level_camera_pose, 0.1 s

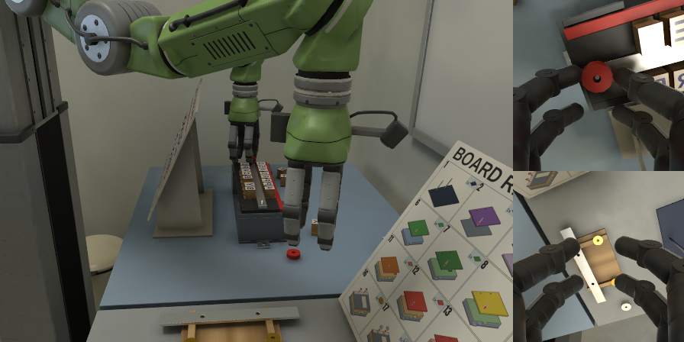R 70 242 452, 0 100 0, -24 0 -97, 28, tips 18 -22 147, 18 21 147, -18 22 147, -18 -22 147. L -24 344 1005, 0 100 0, -20 0 -98, 25, tips 18 19 147, 18 -21 147, -18 -21 146, -18 21 146. Base. Camera 434, 1 36 93, 100 -2 0
R518561363500600500476500403028t500500500i500500500m500500500r500500500 L494586501500600500480500402025t500500500i500500500m500500500r500500500 B500500500

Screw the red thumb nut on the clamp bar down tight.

Rt500501500 L494586501499600500479500402020t500495500i500500499m500504500r500496500
